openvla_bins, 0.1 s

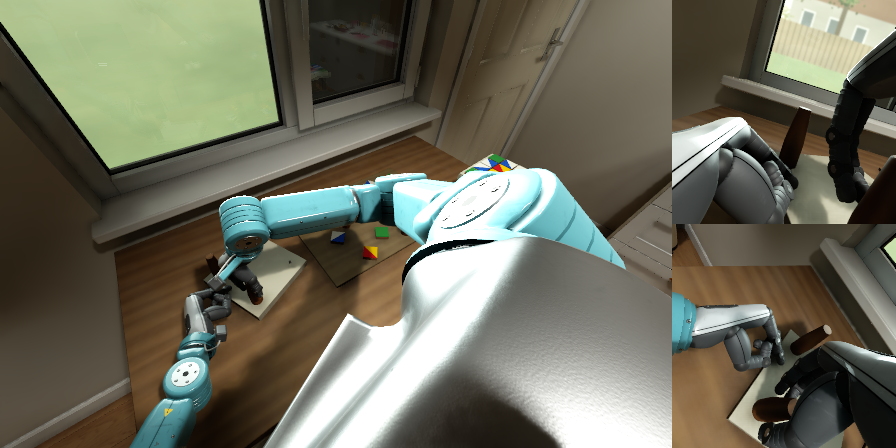R -187 141 583, 24 78 58, -78 -19 59, 35, tips 15 22 124, 21 72 125, 4 72 126. L -260 159 638, 37 -27 89, 86 46 -22, 0, tips 21 -44 80, 17 -49 125, 6 -43 74. Base. Head -57 47. Camera 1383, 0 -69 -73

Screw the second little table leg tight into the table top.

128 128 128 127 100 98 94 128 128 128 128 128 128 128 128 128 128 128 128 128 128 128 0 128 128 128 128 128 128 128 128 128 128 128 128 128 128
